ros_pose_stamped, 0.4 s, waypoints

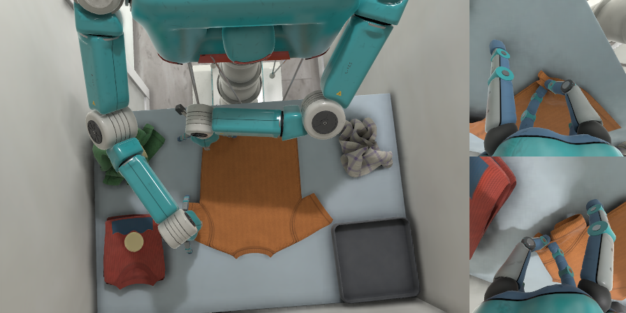R 513 -172 833, 0 0 -100, -2 100 0, 0, tips 0 -4 123, 76 0 122, 0 9 124, -75 0 122. L 262 -111 822, 1 1 -100, -100 -2 -1, 0, tips 0 3 121, 81 0 120, 0 -10 122, -81 0 120. Base. Camera 469 -39 1932, -13 1 -99, 4 100 0
right_pose: {position: {x: 0.5132, y: -0.1719, z: 0.8333}, orientation: {x: 0.010, y: -1.000, z: 0.002, w: 0.001}}
right_gripper: {position: 0.0000}
right_thumb: {thumb_x: 0.0000, thumb_y: -0.0039, thumb_z: 0.1232}
right_index: {index_x: 0.0756, index_y: 0.0000, index_z: 0.1218}
right_middle: {middle_x: 0.0000, middle_y: 0.0086, middle_z: 0.1237}
right_ring: {ring_x: -0.0752, ring_y: 0.0000, ring_z: 0.1220}
left_pose: {position: {x: 0.2617, y: -0.1112, z: 0.8224}, orientation: {x: -0.715, y: 0.699, z: 0.001, w: 0.005}}
left_gripper: {position: 0.0000}
left_thumb: {thumb_x: 0.0000, thumb_y: 0.0025, thumb_z: 0.1214}
left_index: {index_x: 0.0807, index_y: 0.0000, index_z: 0.1201}
left_middle: {middle_x: 0.0000, middle_y: -0.0096, middle_z: 0.1224}
left_ring: {ring_x: -0.0807, ring_y: 0.0000, ring_z: 0.1202}
base: {forward: 0.0000, left: 0.0000, turn_left: 0.000}

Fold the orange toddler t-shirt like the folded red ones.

right_pose: {position: {x: 0.5128, y: -0.1472, z: 0.8662}, orientation: {x: 0.010, y: -1.000, z: 0.000, w: 0.001}}
right_thumb: {thumb_x: 0.0000, thumb_y: 0.0287, thumb_z: 0.0916}
right_index: {index_x: 0.0760, index_y: 0.0000, index_z: 0.1214}
right_middle: {middle_x: 0.0000, middle_y: -0.0351, middle_z: 0.0740}
right_ring: {ring_x: -0.0758, ring_y: 0.0000, ring_z: 0.1215}
left_pose: {position: {x: 0.2615, y: -0.1011, z: 0.8373}, orientation: {x: -0.715, y: 0.699, z: -0.002, w: 0.002}}
left_thumb: {thumb_x: 0.0000, thumb_y: -0.0263, thumb_z: 0.0934}
left_index: {index_x: 0.0848, index_y: 0.0000, index_z: 0.1173}
left_middle: {middle_x: 0.0000, middle_y: 0.0314, middle_z: 0.0779}
left_ring: {ring_x: -0.0847, ring_y: 0.0000, ring_z: 0.1173}
